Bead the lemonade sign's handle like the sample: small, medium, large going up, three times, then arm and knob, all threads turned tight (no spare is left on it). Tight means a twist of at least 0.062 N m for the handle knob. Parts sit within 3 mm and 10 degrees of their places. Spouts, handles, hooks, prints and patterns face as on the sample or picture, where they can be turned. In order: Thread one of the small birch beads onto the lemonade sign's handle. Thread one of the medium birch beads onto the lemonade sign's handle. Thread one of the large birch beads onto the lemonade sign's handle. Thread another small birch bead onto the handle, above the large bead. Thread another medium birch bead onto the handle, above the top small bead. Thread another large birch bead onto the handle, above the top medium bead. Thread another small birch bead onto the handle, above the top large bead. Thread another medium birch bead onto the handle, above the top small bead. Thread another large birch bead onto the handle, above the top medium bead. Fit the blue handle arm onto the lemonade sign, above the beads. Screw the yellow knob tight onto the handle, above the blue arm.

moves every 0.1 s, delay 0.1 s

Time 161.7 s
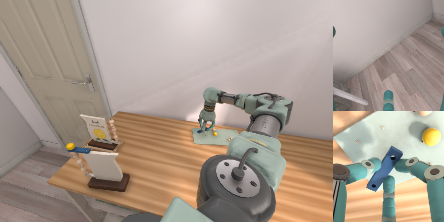C533 R558631402500600500549500413021t500480646i515510646m485510645e589558340 L357535175417525550551496586142t500582647i571459647m429459647e412582114 E444533

R442462489500510500500
R436468488500510500500
R434472487500510500500
R433473486500511500500
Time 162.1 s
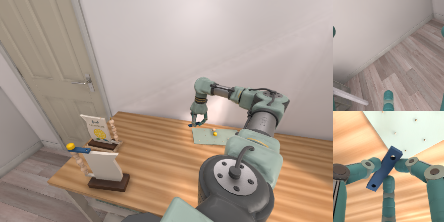C533 R538617398500600500538500407021t500480647i515510646m485509645e583556346 L357535175417525550551496586142t500582647i571459647m429459647e412582114 E444533

R433474486500511500500i500496499m500497500
R433474486500511500500
R433474487499510500500
R433473487499510500500i496497498m503497498
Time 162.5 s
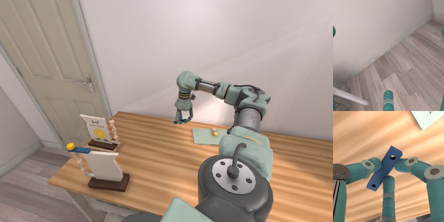C533 R518609394500600500528500404022t500480647i515509646m484510646e574556352 L357535175417525550551496586142t500582647i571459647m429459647e412582114 E444533

R433473487500510500500e448499525 Le500499500
R433473486500511500500e445495522
R433473486500511500500e443490519
R433472486500511501500i499497499m501497499
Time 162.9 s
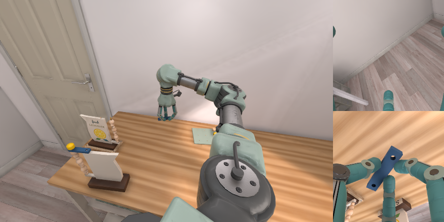C533 R496601390501600500517500401020t500480647i513510645m486509645e558557360 L357535175417525550551496586142t500582647i571459647m429459647e412582114 E444533

R433473487500510501500
R433473487500510501500
R434473487500510500500
R434473486501510500500
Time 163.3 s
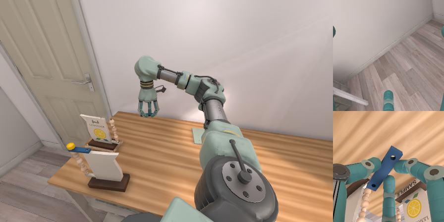C533 R470591385500600499503499400020t500480647i513510645m486509645e533550365 L357535175417525550551496586142t500582647i571459647m429459647e412582114 E444533

R434474486501510500500
R433476486501510500500i500496499
R432479486500511500500
R432486487500510501500
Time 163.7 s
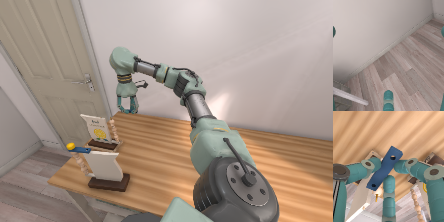C533 R448583381501600500491500400020t500480647i513509645m486509645e511543364 L358535175417525550551496586142t500582647i571459647m429459647e413582114 E444533

R435493487500510501500i498497499m502498499
R447501489501508501500
R461506491
R479508495
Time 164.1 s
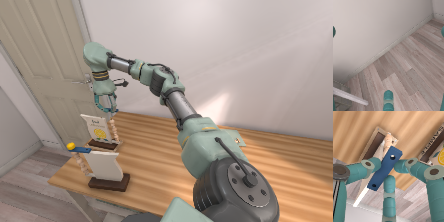C533 R428581377501600500481500402020t500480647i514509645m486510645e492541358 L358535175417525550551496586142t500582647i571459647m429459647e413582114 E444533

R491507498500501501500
R499504500
hold
hold
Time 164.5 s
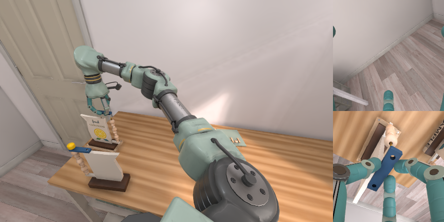C533 R423584376500600500479500402020t500480647i514509645m486510645e489542357 L358535175417525550551496586142t500582647i571459647m429459647e413582114 E444533

hold
Rm501496499
hold
R503499501
hold
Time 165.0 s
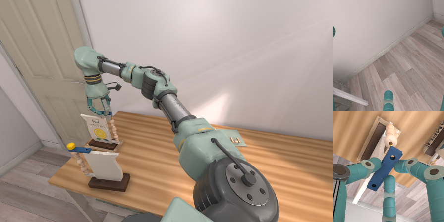C533 R423584376500600500479500402020t500480647i513509645m486509645e490542357 L358535175417525550551496586142t500582647i571459647m429459647e413582114 E444533

Rm502498499
hold
hold
R502504500501500499500
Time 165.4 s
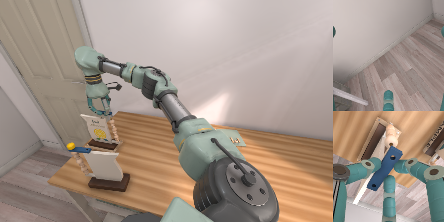C533 R424584376500600500479500402020t500480647i513509645m486510645e490542357 L358535175417525550551496586142t500582647i571459647m429459647e413582114 E444533

R503508501503500498500
R503510501
R502509501
R502508500
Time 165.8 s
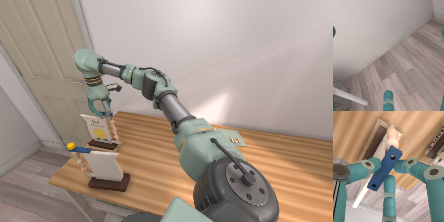C533 R424587376502600502479503402020t500480647i513509645m486510645e490544357 L358535175417525550551496586142t500582647i571459647m429459647e413582114 E444533

R501507500
R502507499
R501507499
R502508499
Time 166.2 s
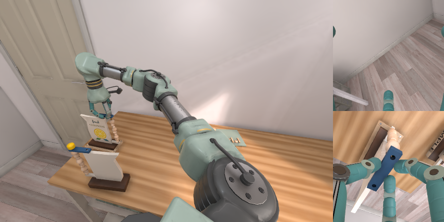C533 R424589377502600503479503402020t500480647i513509645m486510645e490545358 L358535175417525550551496586142t500582647i571459647m429459647e413582114 E444533

R501507500
R502505500m501496499
hold
hold
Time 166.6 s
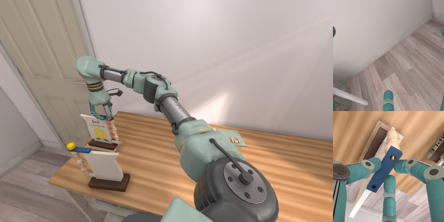C533 R424592376502600503479503402019t500480647i513510645m487510645e490547358 L358535175417525550551496586142t500582647i571459647m429459647e413582114 E444533

hold
Rt500504499i499498500m501498500
Rt500501500i500499500m500499500
Rt500499500i501500500m499500500
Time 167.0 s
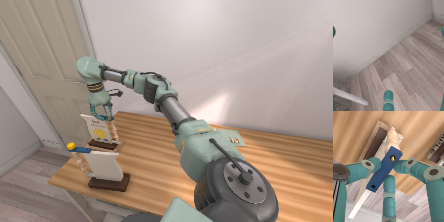C533 R424592376502600503479503402019t500480647i513510645m486509645e491547358 L358535175417525550551496586142t500582647i571459647m429459647e413582114 E444533

Rt500498500i502501500m498501500
Rt500497500i503502500m497502500
Rt500496499i504502500m496502500
Ri504502500
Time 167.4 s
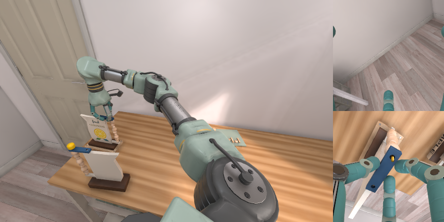C533 R424592376502600503479503402025t500477647i515511645m484511645e491547358 L358535175417525550551496586142t500582647i571459647m429459647e413582114 E444533

Ri505502501m496501501
R501497500t500499500i505501501m496501501
R501492500m496501501
R502484500m497501501
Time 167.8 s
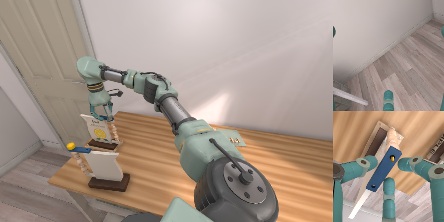C533 R424592376502600503479503402032t500474646i519513646m481512645e491547358 L358535175417525550551496586142t500582647i571459647m429459647e413582114 E444533

R509474501i502500500
R519468502500499500500
R538471505500497500500
R554478508500495500500
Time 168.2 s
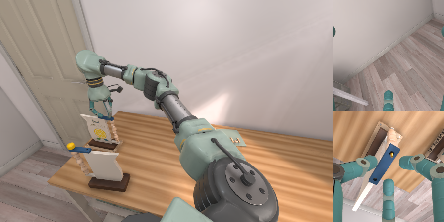C533 R427584377502600503480503402035t500474646i522513646m478513646e495541359 L358535175417525550551496586142t500582647i571459647m429459647e413582114 E444533

R566484511500494500500
R570487511499493500500
R571488511499493500500
R570488511499493500500
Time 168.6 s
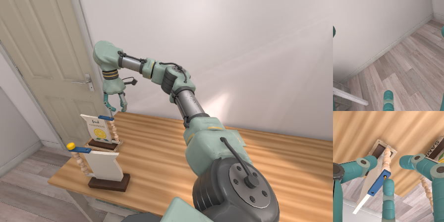C533 R445579380501600503486503401036t500474646i522513646m478513646e510540363 L358535175417525550551496586142t500582647i571459647m429459647e413582114 E444533

R569488511499493500500
R569488511499493500500e560497497
R570489510499493499500e560495493
R571491510499493499500e557496491
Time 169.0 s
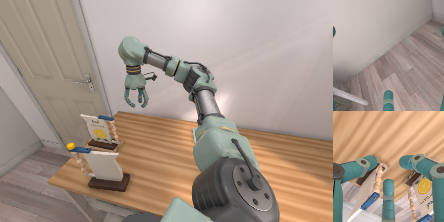C533 R470575384500600502495502400036t500474646i522513646m478513646e536540364 L358535175417525550551496586142t500582647i571459647m429459647e413582114 E444533

R571493510500493499500e555501489
R570495511500493500500e553504487
R570497510500493500500e550509486
R567499510499493500500e545514486
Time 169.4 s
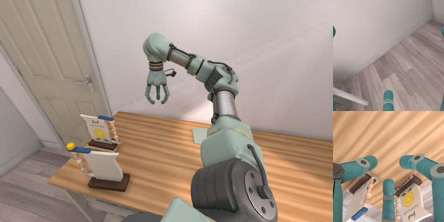C533 R493573388500600502503502400036t500474646i522513646m478513646e555541359 L357535175417525550551496586142t500582647i571459647m429459647e412582114 E444533

R555500507499494500500
R541500506
R531500504500497499500
R526499503500497499500
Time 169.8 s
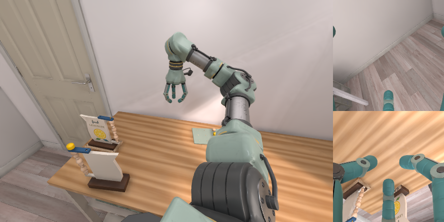C533 R510573391500600501509501400036t500474646i522513646m478513646e563545357 L357535175417525550551496586142t500582647i571459647m429459647e412582114 E444533

R523499503
R519499502
hold
hold
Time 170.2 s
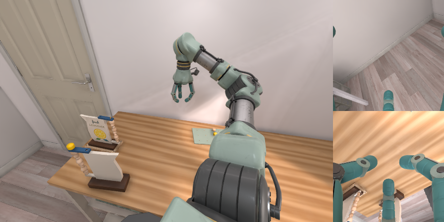C533 R518574392500600501512501401036t500474646i522513646m478513646e569547355 L357535175417525550551496586142t500582647i571459647m429459647e412582114 E444533

R502499499
hold
hold
hold
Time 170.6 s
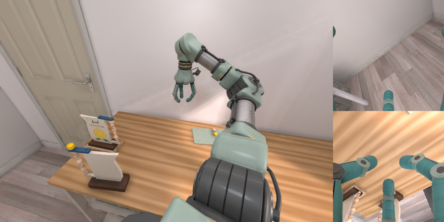C533 R519574392501600501512501401036t500474646i522513646m478513646e569547354 L357535175417525550551496586142t500582647i571459647m429459647e412582114 E444533

hold
R501498498500499500500
R500498498
hold
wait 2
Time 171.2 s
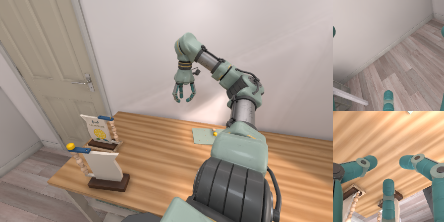C533 R518574392501600501512501401036t500474646i522513646m478513646e569547354 L357535175417525550551496586142t500582647i571459647m429459647e412582114 E444533

R501506498500503500500
R501516498500505500500
R501531499500509500500
R502543499500513500500
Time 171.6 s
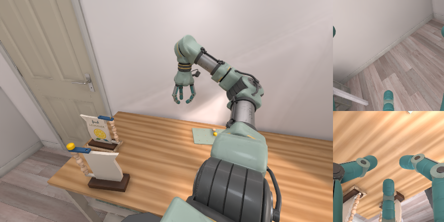C533 R518578392501600501508501400036t500474646i522513646m478513646e569550355 L357535175417525550551496586142t500582647i571459647m429459647e412582114 E444533

R503554499500517501500
R505561499500519501500e513533493 Le500499500
R512564501500520501500e517531489
R522563502500520500500e520526486
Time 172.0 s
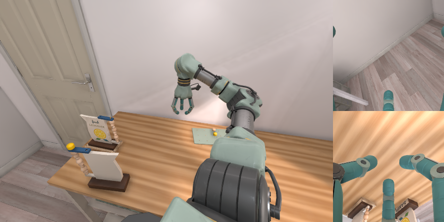C533 R519597392501600500488501401036t500474646i522513646m478513646e573561353 L357535175417525550551496586142t500582647i571459647m429459647e412582114 E444533

R536558505501521500500e526528480
R546547506501520500500e526529478
R555537508501520501500e525531476
R560530508500520501500e522531476
